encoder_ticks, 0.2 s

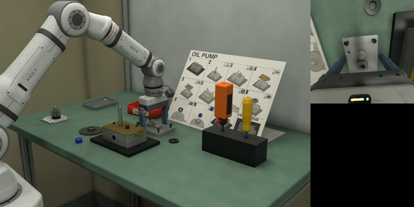R joints -1 39 87 0 54 86, 664 17 17, 0 1 -100, -100 -8 0, 104. Torso joints 448. Camera -182 -963 491, 63 72 -29, 75 -66 -2
2031,2491,3034,2052,2666,3032,104,448

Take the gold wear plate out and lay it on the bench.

2032,2491,3034,2052,2667,3031,106,448
